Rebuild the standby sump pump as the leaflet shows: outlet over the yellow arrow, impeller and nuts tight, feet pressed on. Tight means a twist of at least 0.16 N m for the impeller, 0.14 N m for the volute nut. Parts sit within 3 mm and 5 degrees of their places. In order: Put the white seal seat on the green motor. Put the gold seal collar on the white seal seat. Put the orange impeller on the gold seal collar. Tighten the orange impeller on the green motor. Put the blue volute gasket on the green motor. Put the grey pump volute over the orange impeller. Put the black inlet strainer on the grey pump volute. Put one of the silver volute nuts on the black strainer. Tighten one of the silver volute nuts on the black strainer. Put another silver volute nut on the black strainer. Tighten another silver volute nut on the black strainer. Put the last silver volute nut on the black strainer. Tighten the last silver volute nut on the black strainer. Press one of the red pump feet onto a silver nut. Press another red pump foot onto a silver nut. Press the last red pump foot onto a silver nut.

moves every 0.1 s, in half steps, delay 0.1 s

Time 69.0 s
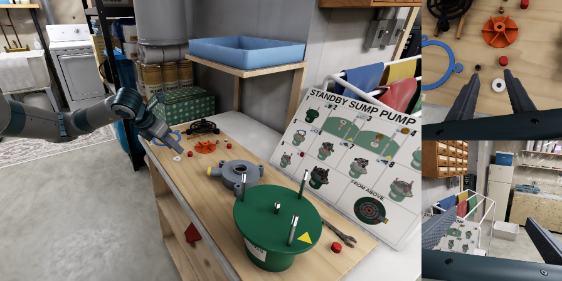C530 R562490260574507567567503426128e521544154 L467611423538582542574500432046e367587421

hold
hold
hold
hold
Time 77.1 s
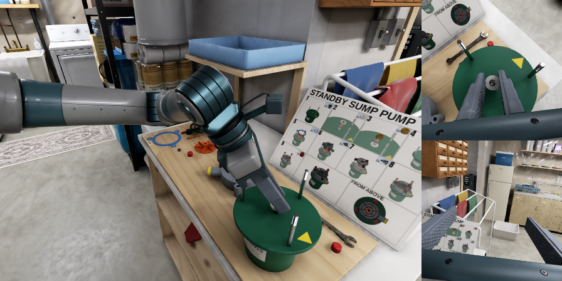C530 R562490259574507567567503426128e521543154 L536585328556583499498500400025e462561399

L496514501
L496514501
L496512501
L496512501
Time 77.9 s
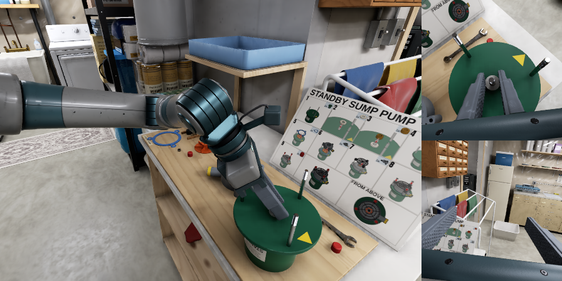C530 R562490259574507567567503426128e521543154 L536589328556583499498500400025e460564399

hold
L498498501499502502515
L496492501
L489476501
L485452502498506499500
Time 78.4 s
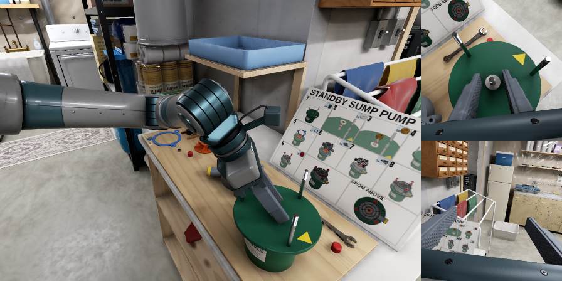C530 R562490260574507567567503426128e521543154 L536589329555583499497500400040e460563399

L476422504499516498500
L475402510499526498500
L483400518501532498500
L496414530501532498500
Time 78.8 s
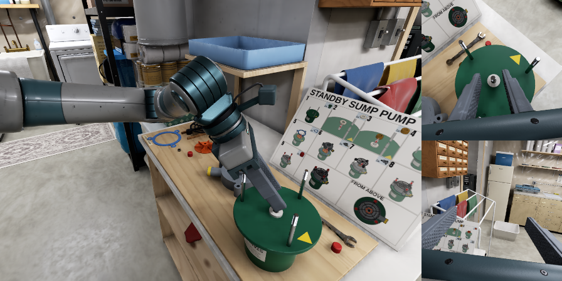C530 R562490259574507567567503426128e521543154 L533577329556583493488500401040e459555404

L517444544501534498500
L534470557499536498500
L548498565498540499500
L554520569497542497500
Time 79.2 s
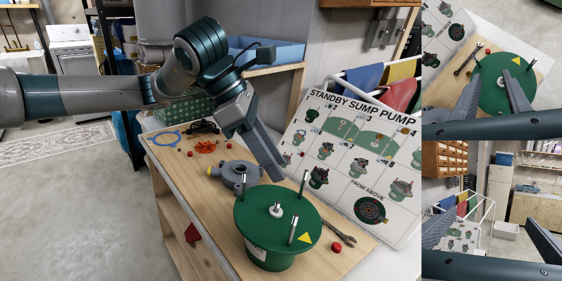C530 R562490259574507567567503426128e521543154 L536568336554582482469500405040e454551410

L556536567497544497500
L557546566499546496500
L556552559499546496500
L553556556499546496500
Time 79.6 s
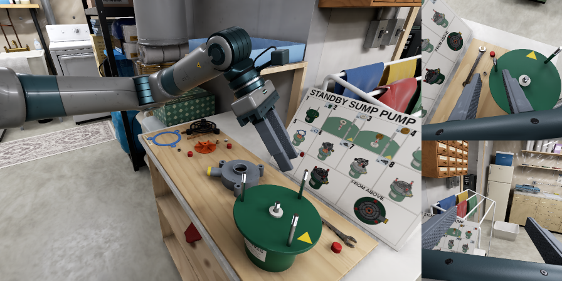C530 R562490260574507567567503426128e521543154 L545574347548582468446499416040e450555413

L551564549499546498500
L548572538499544498500
L539588517499544498500
L528600497499542496500
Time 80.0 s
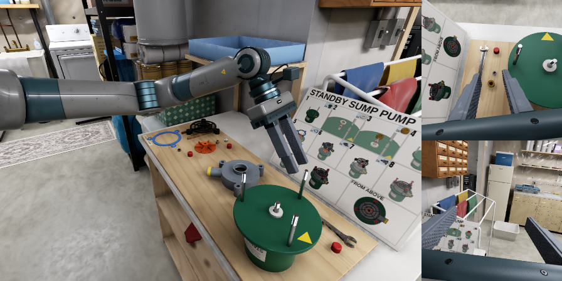C530 R562490260574507567567503426128e521543154 L554585355538581456426499433040e452559409

L516610488499540496500
L506612485499534498500
L501594490499524498500
L495572495501514498500
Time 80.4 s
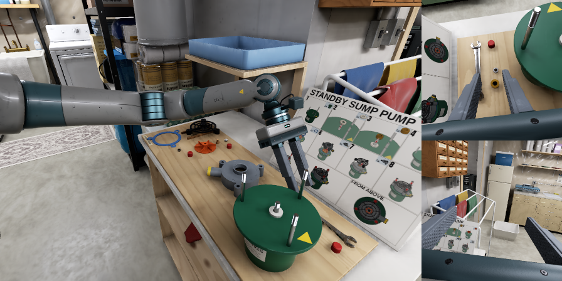C530 R562490259574507567567503426128e521543154 L558603353528580447413499451040e456566403

L497540497
hold
hold
hold
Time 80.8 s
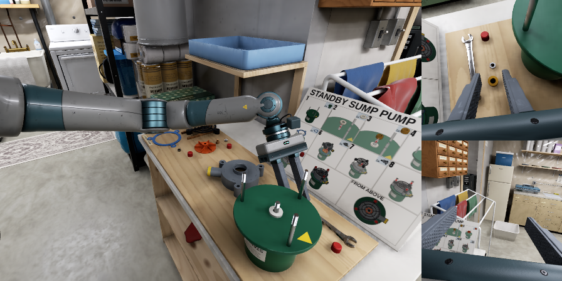C530 R562490260574507567567503426128e521543154 L557611353527580446411500455040e455569401

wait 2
L499512498
L500528494
L501540490
L503540488
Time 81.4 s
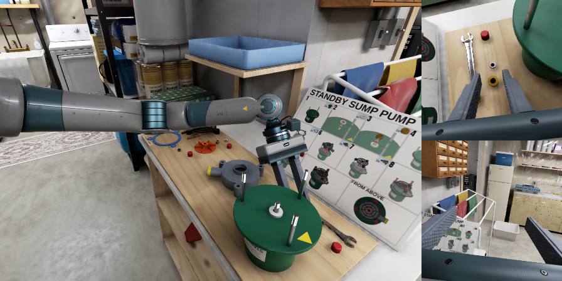C530 R562490260574507567567503426128e521543154 L558614352527580446411500455040e456570400

L500528492
hold
hold
L498498501500498500460
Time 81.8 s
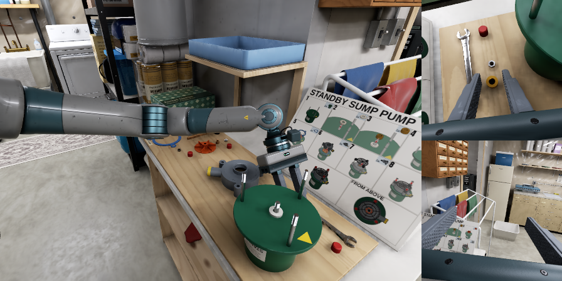C530 R562490260574507567567503426128e521543154 L558618351527580446411500455040e456572399

hold
hold
hold
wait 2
L498474501500498500500
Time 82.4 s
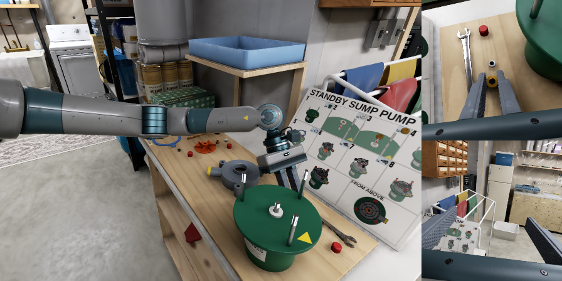C530 R562490260574507567567503426128e521543154 L558618351527580446411499454020e456572399

L498450506500494500500
L497414518501484498500
L490392530500476500500
L477376531500466500500e470462548
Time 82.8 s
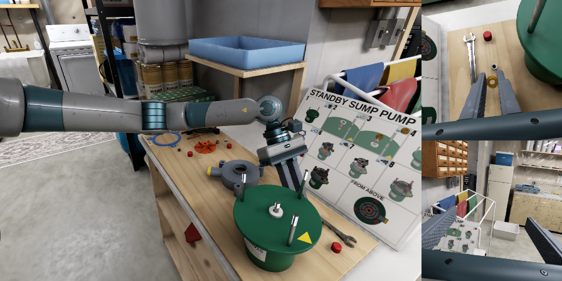C530 R563490259574507567567503426128e521543154 L558608353531580449415500448020e454568403

L466370519500460500500
L454376495500456500500
L445386474500454500500
L440400448498454499500
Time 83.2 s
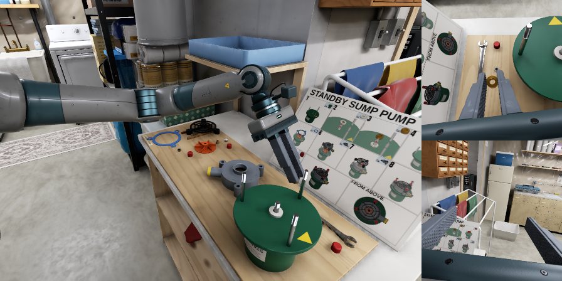C530 R562490260574507567567503426128e521543154 L552587354543580458430501429020e448561412

L436416430498452499500
L435434411498454499500
L435454399498456499500
L443480399498464499500
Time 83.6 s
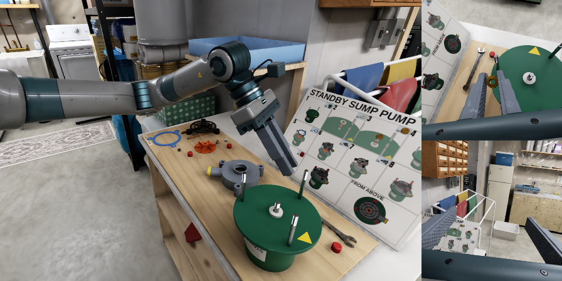C530 R562490260574507567567503426128e521543154 L542575341553580471451501413020e449557412

L453502408499472502500
L466522435499482502500
L478530461499490502500
L488524482
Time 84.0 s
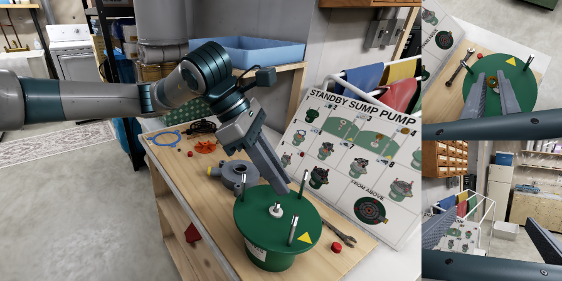C530 R563490259574507567567503426128e521543154 L536577328556580478463500407020e454559407

hold
hold
hold
hold
hold
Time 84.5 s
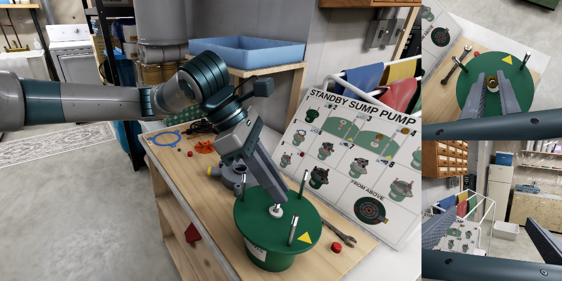C530 R562490259574507567567503426128e521543154 L535579328556580478463500407020e454560406

hold
L498502501
L498506501
L498510501500498500500
L498512501
L498512501
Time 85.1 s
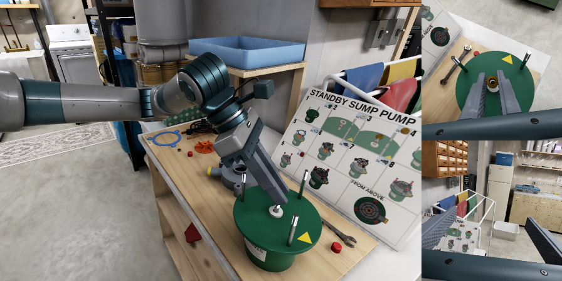C530 R562490259574507567567503426128e521543154 L535580328556580478464500407020e454561406

L498512501
L498510501
L498510501
L498510499
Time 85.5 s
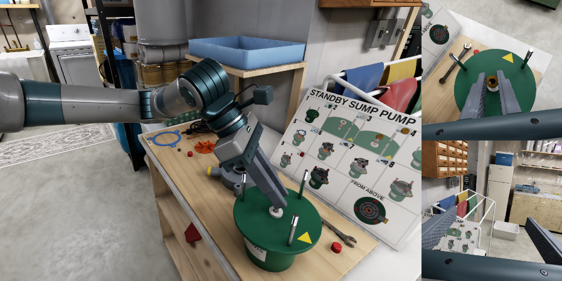C530 R562490260574507567567503426128e521543154 L535583328556580479464500407020e453563406

L498510499
L498512499
L496512501
L496512501
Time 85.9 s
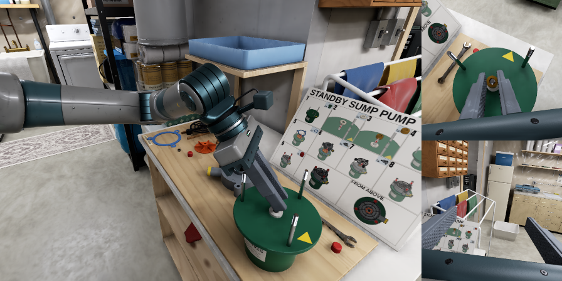C530 R562490259574507567567503426128e521543154 L536585328556580479464500407020e453564406

L496510501
L498510501
L498510501
L498508501
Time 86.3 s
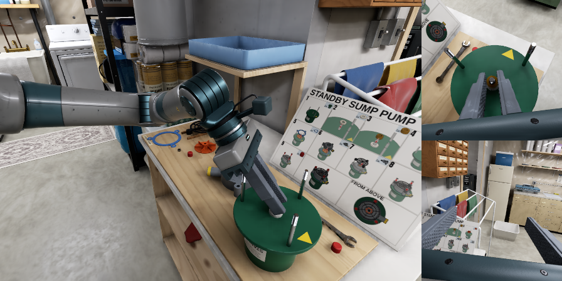C530 R562490260574507567567503426128e521543154 L535587328556580479464500407020e452566406

hold
hold
L498500501500500500514
L496494501
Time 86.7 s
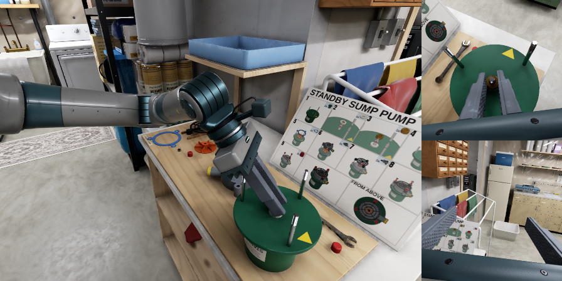C530 R562490259574507567567503426128e521543154 L535587328556580478464500407020e452566406

L491476504
L481450509500496500500
L469422521501486502500
L459402534502474507510
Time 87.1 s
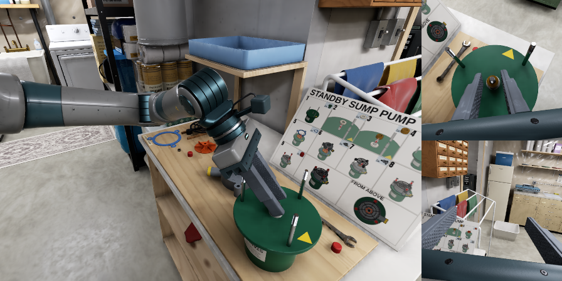C530 R562490260574507567567503426128e521543154 L534583329556580479465500406034e453562407

L452396553503464511500
L445406572504458516500e505400526
L441432594503452518500e479382546
L436460611501448519500e455382558
